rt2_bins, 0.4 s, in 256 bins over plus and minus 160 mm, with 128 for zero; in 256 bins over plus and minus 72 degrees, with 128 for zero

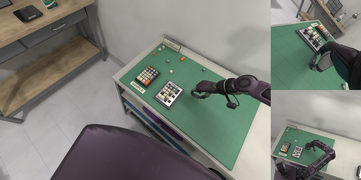R 461 -158 56, 0 0 -100, 13 99 0, 18, tips 11 18 105, 12 60 105, 6 37 56, -8 35 49, -18 34 45. Base. Camera 109 24 584, 42 20 -89, 42 -91 0

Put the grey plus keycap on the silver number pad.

0 115 160 132 128 128 184 244 128 128 128 128 128 128 128 128 128 128 128 128 128 128 128 128 128 128
